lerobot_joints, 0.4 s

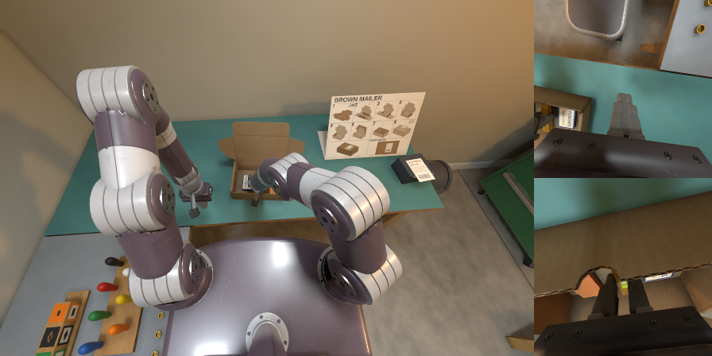R joints -34 37 77 41 83 -17 -49, 482 15 795, 52 -1 -86, 6 100 2, 19. L joints 7 33 14 133 34 0 -41, 323 223 912, 0 0 -100, 0 100 0, 0. Torso joints 768. Base. Head -2 60. Camera 10 -1 1628, 50 -1 -86, -3 -100 0
{"right_j1.pos": -34.0, "right_j2.pos": 37.1, "right_j3.pos": 77.4, "right_j4.pos": 41.4, "right_j5.pos": 82.6, "right_j6.pos": -17.5, "right_j7.pos": -48.8, "right_grip.pos": 21, "left_j1.pos": 7.3, "left_j2.pos": 33.4, "left_j3.pos": 13.5, "left_j4.pos": 132.9, "left_j5.pos": 34.2, "left_j6.pos": 0.1, "left_j7.pos": -41.3, "left_grip.pos": 0, "t1.pos": 768.3, "forward.pos": 0.0, "left.pos": 0.0, "turn_left.pos": 0.0, "pan.pos": -1.6, "tilt.pos": 59.6}

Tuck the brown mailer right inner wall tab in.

{"right_j1.pos": -34.1, "right_j2.pos": 39.8, "right_j3.pos": 77.5, "right_j4.pos": 39.0, "right_j5.pos": 81.7, "right_j6.pos": -17.8, "right_j7.pos": -47.7, "right_grip.pos": 33, "left_j1.pos": 7.3, "left_j2.pos": 33.5, "left_j3.pos": 13.5, "left_j4.pos": 132.9, "left_j5.pos": 34.2, "left_j6.pos": 0.1, "left_j7.pos": -41.3, "left_grip.pos": 0, "t1.pos": 768.3, "forward.pos": 0.0, "left.pos": 0.0, "turn_left.pos": 0.0, "pan.pos": -1.6, "tilt.pos": 59.5}
